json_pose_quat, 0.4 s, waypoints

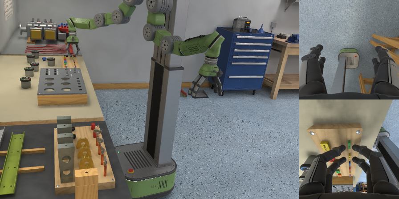R 404 -573 59, 5 34 -94, -99 13 0, 15, tips 18 -16 147, 18 15 147, -18 16 147, -18 -16 147. L 4 631 170, 0 0 -100, 100 -3 0, 126, tips 18 74 147, 18 -74 147, -18 -74 147, -18 74 147. Base. Camera 844 1714 647, -42 -83 -37, -91 41 9
{"right": {"position": [0.404, -0.573, 0.059], "rotation": [0.133, -0.649, 0.740, 0.116], "gripper": 0.015, "thumb": [0.018, -0.016, 0.147], "index": [0.018, 0.015, 0.147], "middle": [-0.018, 0.016, 0.147], "ring": [-0.018, -0.016, 0.147]}, "left": {"position": [0.004, 0.631, 0.170], "rotation": [0.000, -0.716, -0.698, -0.002], "gripper": 0.126, "thumb": [0.018, 0.074, 0.147], "index": [0.018, -0.074, 0.147], "middle": [-0.018, -0.074, 0.147], "ring": [-0.018, 0.074, 0.147]}, "base": [0.000, 0.000, 0.000]}

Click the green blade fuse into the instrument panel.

{"right": {"position": [0.403, -0.573, 0.054], "rotation": [0.133, -0.649, 0.740, 0.115], "gripper": 0.016, "index": [0.018, 0.016, 0.147]}, "left": {"position": [0.004, 0.632, 0.169]}}
